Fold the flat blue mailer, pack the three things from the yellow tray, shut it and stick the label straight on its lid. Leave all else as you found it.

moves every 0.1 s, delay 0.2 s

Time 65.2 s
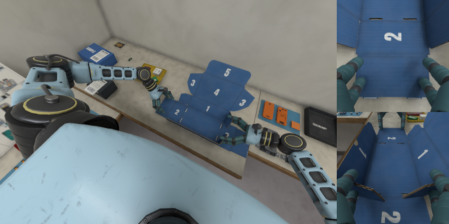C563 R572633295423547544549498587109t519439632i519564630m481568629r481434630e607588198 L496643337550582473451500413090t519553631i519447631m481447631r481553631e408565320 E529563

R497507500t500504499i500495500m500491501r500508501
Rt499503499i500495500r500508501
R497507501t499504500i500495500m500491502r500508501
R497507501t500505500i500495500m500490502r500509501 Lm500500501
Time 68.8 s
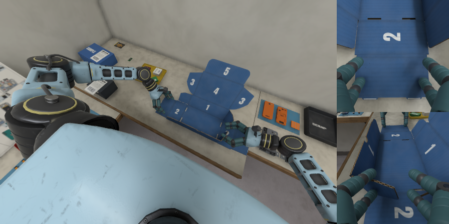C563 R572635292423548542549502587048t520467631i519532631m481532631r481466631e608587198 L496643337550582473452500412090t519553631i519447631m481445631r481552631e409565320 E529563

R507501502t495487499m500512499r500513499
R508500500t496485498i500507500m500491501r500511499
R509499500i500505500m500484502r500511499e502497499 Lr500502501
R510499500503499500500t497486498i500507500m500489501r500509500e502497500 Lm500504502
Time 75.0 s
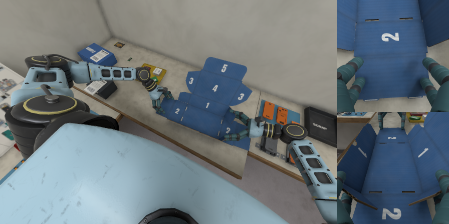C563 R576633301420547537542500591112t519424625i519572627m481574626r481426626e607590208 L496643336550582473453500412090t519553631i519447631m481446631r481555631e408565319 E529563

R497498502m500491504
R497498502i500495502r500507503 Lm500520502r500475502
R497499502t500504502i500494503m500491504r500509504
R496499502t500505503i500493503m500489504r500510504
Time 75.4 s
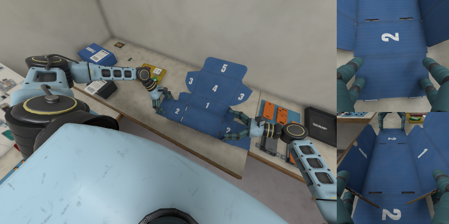C563 R576632301420547537541500591112t519429627i519567630m481571628r481429628e607590208 L496643336550582473453500412090t519553631i519447631m481446630r481555631e408565319 E529563

Rt500507503i500491503m500486505r500512504 Lr500474502
R496500502t500513505i500487503m500482506r500517505 Lm500521503
R496500502t500512505i500489503m500481506r500517505
Rt500506503i500497501m500488504r500510503 Lr500473502
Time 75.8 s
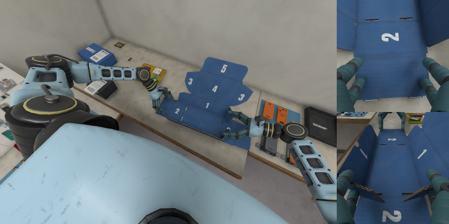C563 R575632301420547537542500591108t519434630i519558633m481566630r481436631e607590207 L496643336550582473453500412090t519553631i519447631m481446630r481555631e408565319 E529563

Rt500499500i500505499m500494502r500502501 Lr500474501
Rt500495499i500510498m500498501r500497500 Lr500474501
Rt500495498i500511497m500499500r500496499 Lm500522502
Rt500496499i500510498m500499500r500496499 Lr500474501
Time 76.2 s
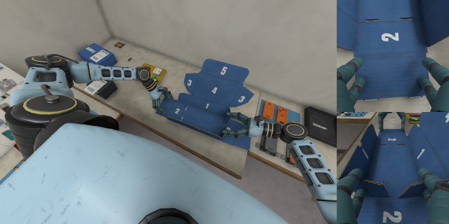C563 R575631301420547537542500591087t519444634i519548636m481560633r481445634e607590207 L496643337550582473453500412090t519553631i519447631m481446631r481554631e407565319 E529563

Rt500497499i500508498m500499500r500496499
Ri500507498m500499500r500496499 Lr500474501
Rt500498499m500499501
Ri500505498 Lm500523502
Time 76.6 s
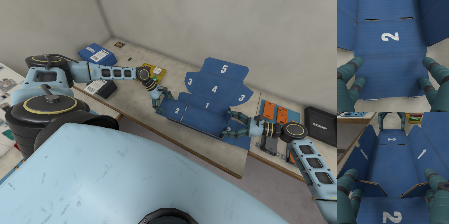C563 R575631301420547537542500591104t519438632i519557634m481564631r481440633e607590207 L496642337550582473453500412090t519553631i519447631m481446631r481553631e407565319 E529563

Rm500498501r500498499
hold
Lm500523501r500474501
hold
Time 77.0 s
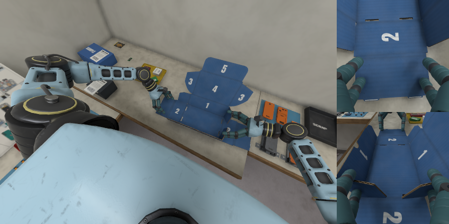C563 R575631301420547537542500591110t519435631i519562632m481567631r481438632e607590207 L496642337550582473453500412090t519553631i519447631m481446631r481553631e407565319 E529563

R498501502t500502501i500499501m500494502r500502501
R498503502t500504501i500496501m500492502r500504501
R498505502t500506502i500493502m500489503r500508502
R498507502t500507501i500492501m500487503r500510502
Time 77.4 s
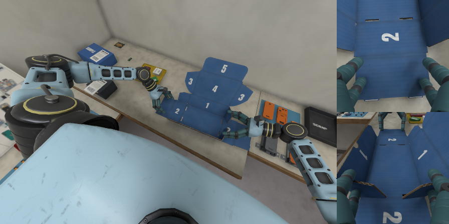C563 R575631301420547537542500591111t519435631i519562632m481567631r481437632e607590207 L496642337550582473452500412090t519553631i519447631m481447631r481553631e408565319 E529563

R498507502t500504501i500496501m500490503r500507502
R498506502t500501500i500501500m500493502r500503501
Rt500497499i500505499m500496501r500501500
Rt499496499i500506498m500498501r500499499 Lm500520502
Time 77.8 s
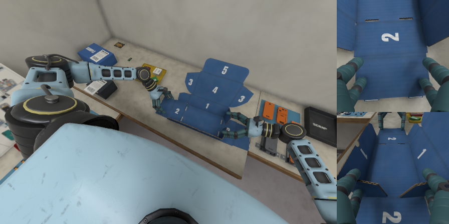C563 R575633301420547537542500591094t519443633i519553634m481562631r481442633e606591208 L496642337550582473452500412090t519553631i519447631m481448631r481553631e408565319 E529563

Ri500507498m500498501r500498499
R497504502t499497499i500506498m500498501r500498500
Ri500505499m500498501r500498500 Lm500519502
Ri500504499
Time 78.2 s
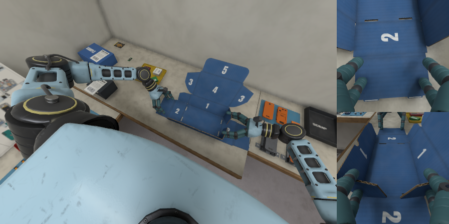C563 R575633301420547537542499591101t519440632i519557633m481564631r481440632e606591208 L496642337550582473452500412090t519553631i519447631m481448631r481552631e408565319 E529563

Rt500499500
Ri500503499m500497501
Rt500503501i500494500m500489502r500507501 Lm500518502r500476502
R497505501t499509502i500485502m500481504r500515503
